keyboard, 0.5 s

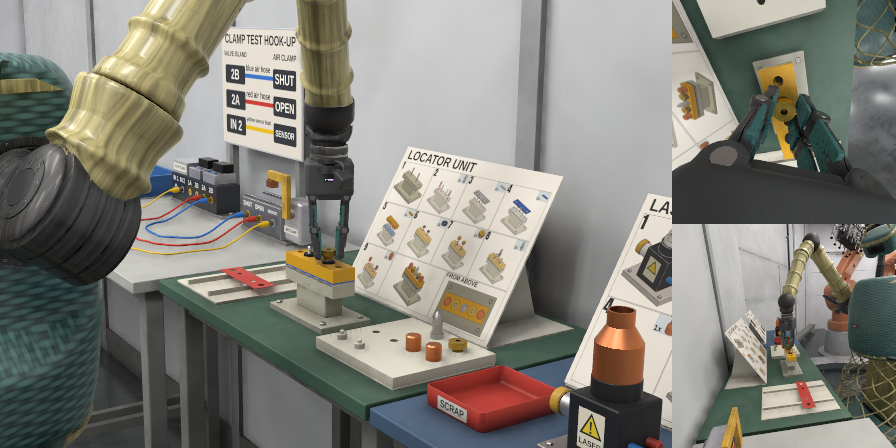R -12 385 1605, -1 100 0, -100 -1 -5, 24. Camera 520, 0 21 98, 100 0 0

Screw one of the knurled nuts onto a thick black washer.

> d1 e1 z10
